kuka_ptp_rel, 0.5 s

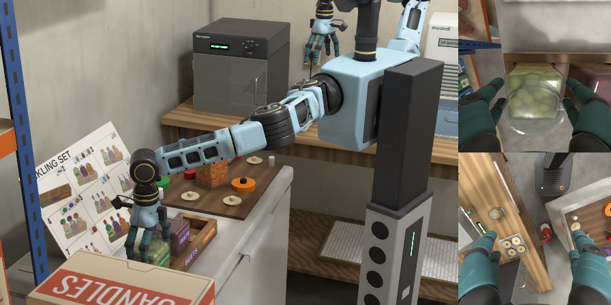R joints -8 133 37 118 -41 88 136, 347 -218 358, 0 0 -100, 0 100 0, 112, tips 19 -66 131, 19 66 131, -19 66 131, -19 -66 131. L joints 77 115 -96 67 -78 76 -119, 152 743 101, 0 0 -100, 36 -93 0, 93, tips 19 55 131, 19 -55 131, -19 -55 131, -19 55 131. Torso joints 734. Base. Camera -855 1550 905, 62 -67 -40, -73 -68 0

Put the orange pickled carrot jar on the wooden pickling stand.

L: PTP_REL {A1 -2.62, A2 2.23, A3 12.65, A4 1.11, A5 -3.02, A6 9.94, A7 -4.38}
L: GRIP(96.4)
L: SET_thumb({thumb_x 0.0, thumb_y 1.2, thumb_z 1.0})
L: SET_index({index_x 0.0, index_y -2.0, index_z 0.0})
L: SET_middle({middle_x 0.0, middle_y -1.0, middle_z 0.0})
